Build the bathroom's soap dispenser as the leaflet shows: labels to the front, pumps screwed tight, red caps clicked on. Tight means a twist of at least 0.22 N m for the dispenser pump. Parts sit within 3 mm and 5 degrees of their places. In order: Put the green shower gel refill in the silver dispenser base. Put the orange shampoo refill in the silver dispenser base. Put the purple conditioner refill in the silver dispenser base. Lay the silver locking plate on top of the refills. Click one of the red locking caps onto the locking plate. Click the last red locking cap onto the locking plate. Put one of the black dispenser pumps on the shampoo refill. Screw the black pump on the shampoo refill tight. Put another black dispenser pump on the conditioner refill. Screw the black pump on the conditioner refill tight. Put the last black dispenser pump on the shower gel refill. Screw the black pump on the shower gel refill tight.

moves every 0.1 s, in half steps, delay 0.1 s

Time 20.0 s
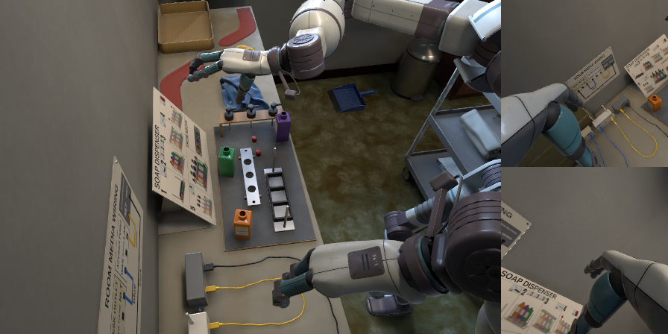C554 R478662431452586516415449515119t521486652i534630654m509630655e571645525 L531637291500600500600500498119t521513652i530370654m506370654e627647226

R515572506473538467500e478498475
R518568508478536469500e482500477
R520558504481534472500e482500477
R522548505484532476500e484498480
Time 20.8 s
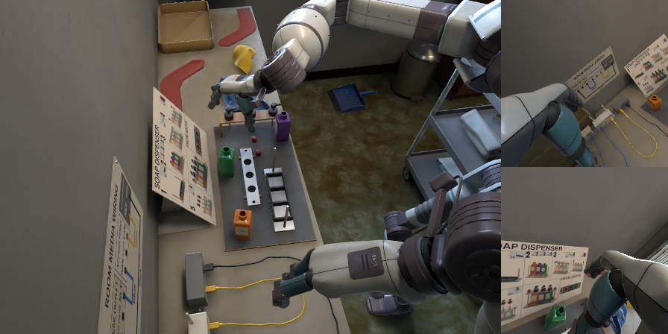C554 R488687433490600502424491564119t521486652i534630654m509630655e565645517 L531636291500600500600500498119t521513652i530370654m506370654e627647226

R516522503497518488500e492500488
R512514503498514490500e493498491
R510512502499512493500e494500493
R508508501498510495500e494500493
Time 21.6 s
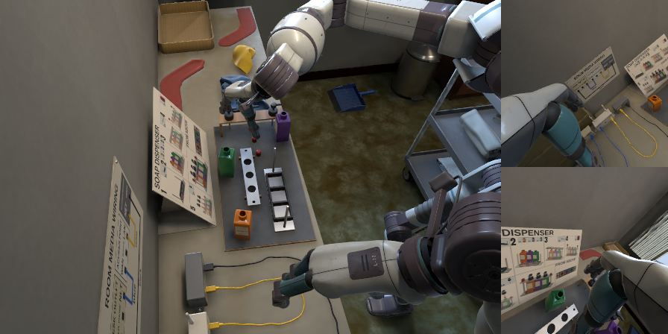C554 R492692434500600500434500575119t521486652i534630654m509630655e564646515 L531636291500600500600500498119t521513652i530370654m506370654e627647226

hold
hold
R499502502500502500500e498492499
R497506501500506500500e495484496
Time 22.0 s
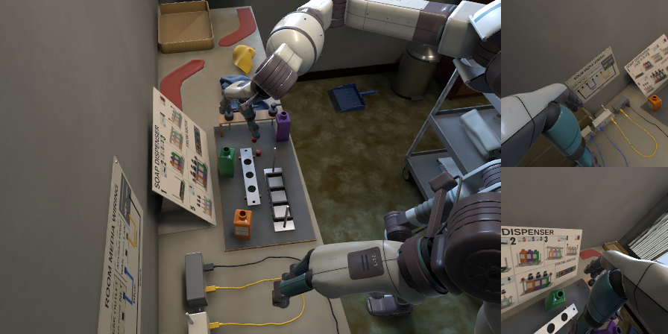C554 R492692434500600500435500576119t521486652i534630654m509630655e564645515 L531636291500600500600500498119t521513652i530370654m506370654e627647226

R493514501500514500500e489478489
R489520500500520500500t500501501i500498501m500498500e486474483
R487524501500524500500t500505501i500495501m500495500e482474477
R487526501500526500500t500508501i500491501m500492500e480474474
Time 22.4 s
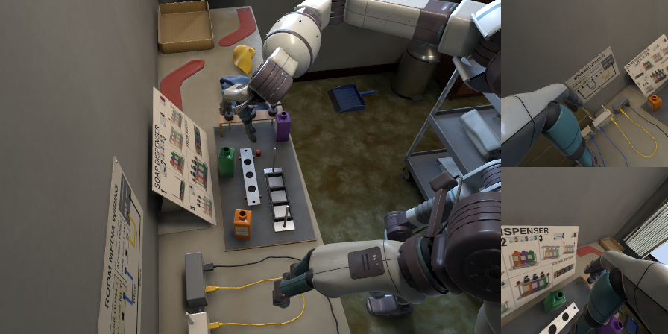C554 R490696434500600500445500583119t522488652i534627655m509628654e561640512 L531636291500600500600500498119t521513652i530370654m506370654e627647226

R487528501500528500500t500510501i500491500m500490500e479476472
R486528503502528501500t500510500i500493499m500489500e480476470
R484524502502528501500t500511500i500493499m500489500e481476468
R486526503500528500500t500511500i500492500m500489500e481476468
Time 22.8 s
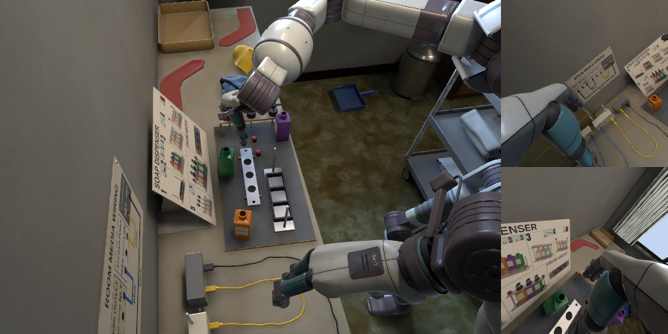C554 R487702435500600500462500593094t522501653i534616655m509615654e557636506 L531636291500600500600500498119t521513652i530370654m506370654e627647226

R487526501500528500500t500506500i500490500m500489500e481476468
R487528501501526498500t500506500i500495500m500495500e481478468
R485526500500526500500t500505500i500496500m500496500e482478466
R486526503500528500500t499500500i500501500m500499500e484480467
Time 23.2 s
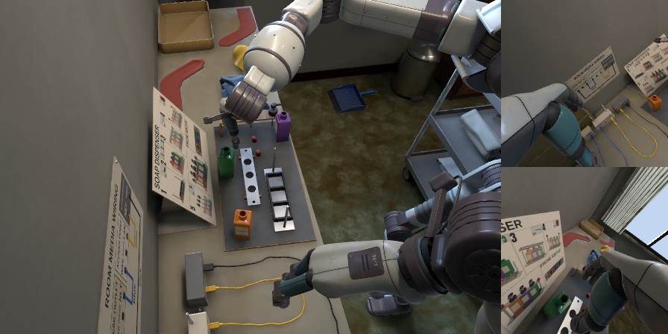C554 R484707435500600500481500598077t522509653i534607655m509606654e553631500 L531636291500600500600500498119t521513652i530370654m506370654e627647226

R486526503500528500500t500506500i500496500m500495500e484480465
R486526503500528500500t500501500i500499500m500499500e483482462
R487528501500526500500t500502500m500499500e483484462
R487528501500526500500i500499500m500501500e483490462
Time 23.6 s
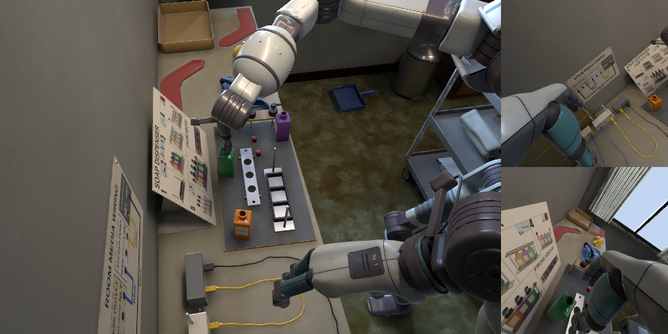C554 R481713435500600500500500600072t522512653i534606655m509604655e550628493 L531636291500600500600500498119t521513652i530370654m506370654e627647226

R487528501500524500500e487500469
R488528502500520500500
R495528502500512500500
R497522501500506500500
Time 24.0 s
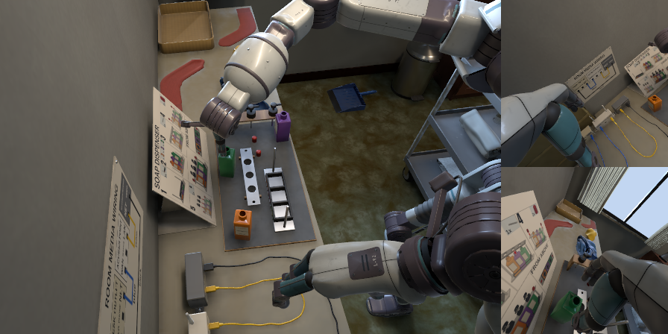C554 R479719435500600500514500599072t521512653i534605655m509604655e548629487 L531636290500600500600500498119t521513652i530370654m506370654e627647226

hold
hold
hold
hold
hold
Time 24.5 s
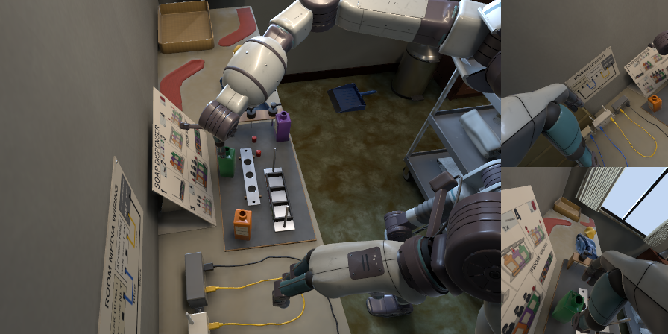C554 R479720435500600500515500599072t521512653i534605655m509604655e548630487 L531636291500600500600500498119t521513652i530370654m506370654e627647226

R500510500500502500500
R500522500500504500500
R500542500500506500500
R500556500t500502500i500499500m500498500
R501568498t500504500i500495500m500496500e495534485
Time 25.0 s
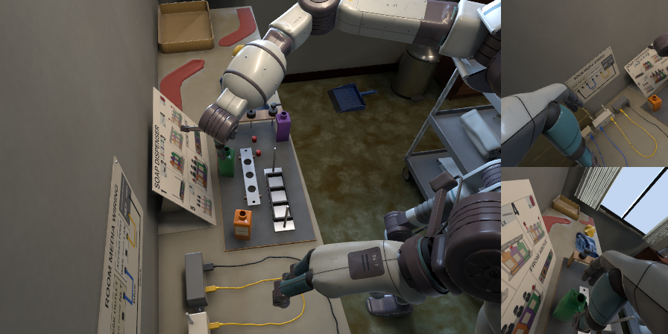C554 R479725435500600500518500598072t521512653i534605655m509604655e548635486 L531636291500600500600500498119t521513652i530370654m506370654e627647226

R500568500t500504500e494532482
R500552500t500507500i500497500m500497500
R502536501500502500500t500501500m500499500
R500516500t500503500i500498500m500498500
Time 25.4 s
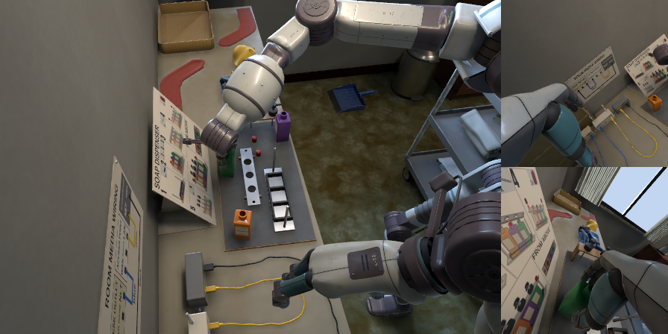C554 R479738435500600500518500598062t521517653i534600655m509600655e547641483 L531636291500600500600500498119t521513652i530370654m506370654e627647226

Rt500498500i500499500m501500500
Rt500499500
Rt500501500i500498500m500498500
Rt500505500i500495500m500495500
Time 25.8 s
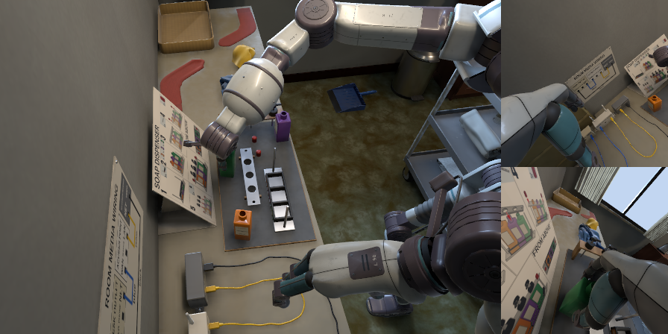C554 R479739435500600500519500598062t521517653i534599655m509599655e547641483 L531636291500600500600500498119t521513652i530370654m506370654e627647226

hold
Rt500504500i500495500m500495500
Rt500504500i500494500m500495500
Rt500504500i500494500m500495500
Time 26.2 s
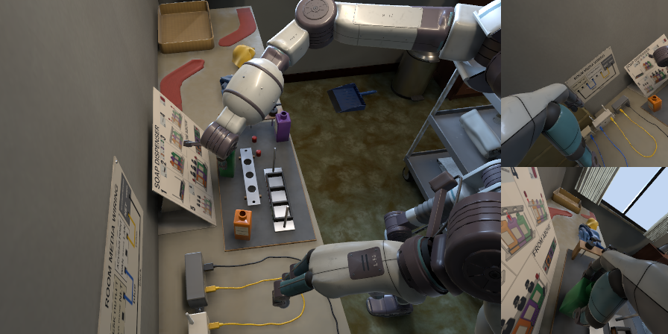C554 R479739435500600500519500598050t522522653i533592655m509593655e547641483 L531636291500600500600500498119t521513652i530370654m506370654e627647226

Rt500504500i500494500m500495500
Rt500504499i500497499m500498499
Rt501516497i499492498m499493498
Rt502527494i499488497m499488496
Rt502530493i498485497m499486496
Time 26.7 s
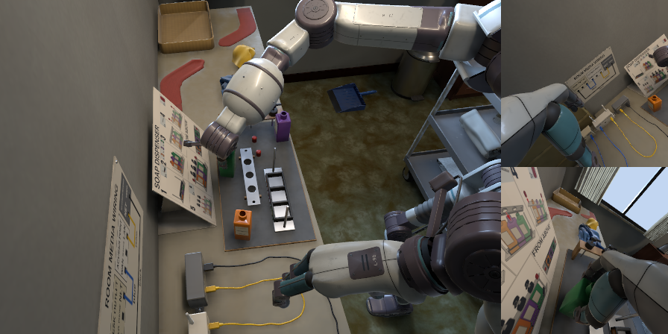C554 R479739436500600500519500598045t522524653i534590654m509590654e547641483 L531636291500600500600500498119t521513652i530370654m506370654e627647226

Rt503530492i499484496m500485495
hold
hold
R501488498m499485495
R502472496500496500500
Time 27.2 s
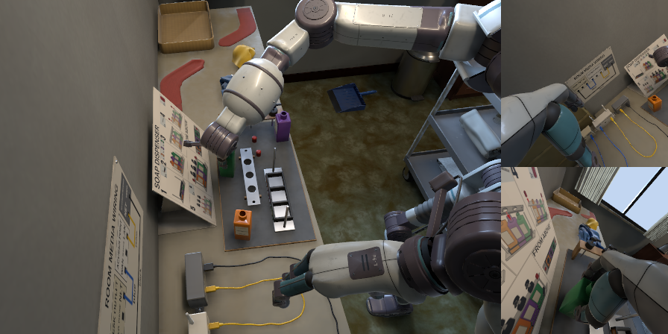C554 R479739435500600500519500598044t522525653i534589654m510590654e547641483 L531636291500600500600500498119t521513652i530370654m506370654e627647226

R511454489500486500500
R526446479500472500500
R545452460500450500500e508450527
R562468446500430500500e508448527
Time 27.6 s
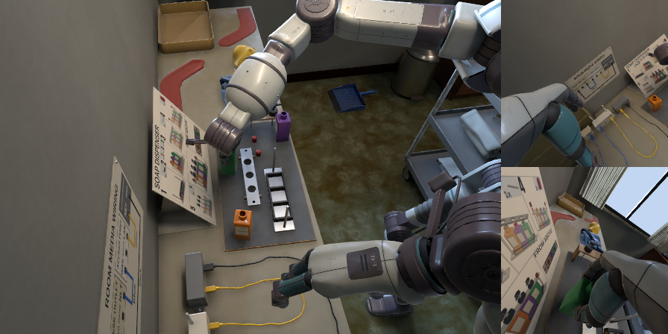C554 R482731432500600500506500600044t522525653i534589654m509590654e548634487 L531636291500600500600500498119t521513652i530370654m506370654e627647226

R574480434500416500500e510454528
R579488431500412500500e513462531
R578486429498408499500e514460528
R581488428498408499500e513464525
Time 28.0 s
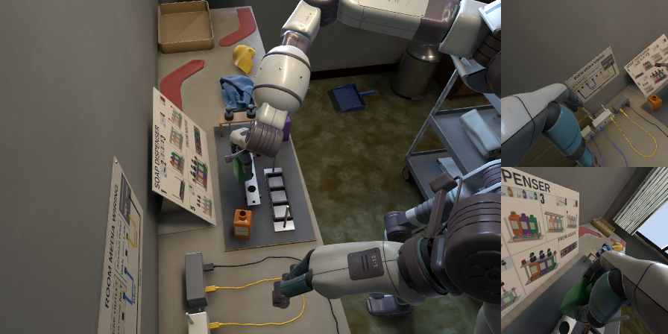C554 R495727421500600501456499590044t522525653i534589654m509590654e550627492 L531636290500600500600500498119t521513652i530370654m506370654e627647226

R581488428498408499500e513466525
R581490428498410499500e513472525
R576486428498410499500e514472523
R575492432498412499500e514476523
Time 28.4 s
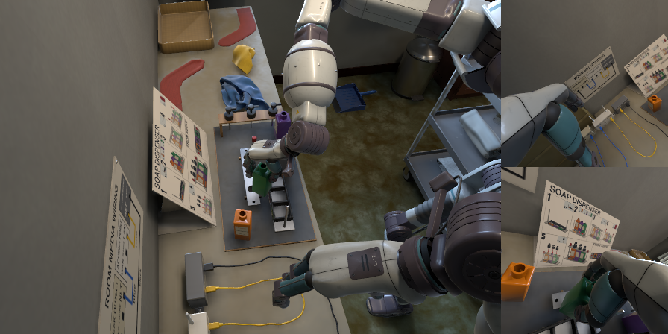C554 R511725406499600501411499545044t522525653i534589654m509590654e552620496 L531636291500600500600500498119t521513652i530370654m506370654e627647226

R564502442496426498500e511486520
R549512456496444498500e506498511
R528520475496466498500e503506508
R510518487498484499500e500512504
